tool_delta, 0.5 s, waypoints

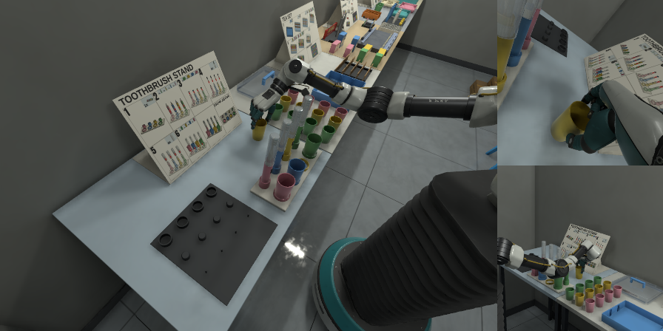R 88 579 711, -16 98 -14, -76 -21 -62, 33, tips 15 14 124, 15 80 126, 6 44 74, -10 40 66, -21 39 59. Base. Camera 643, 6 76 65, 100 -8 0

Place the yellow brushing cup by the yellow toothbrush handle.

R500500500500500500483t501513498i501487498m500500496r500500496l501500497 B500500500
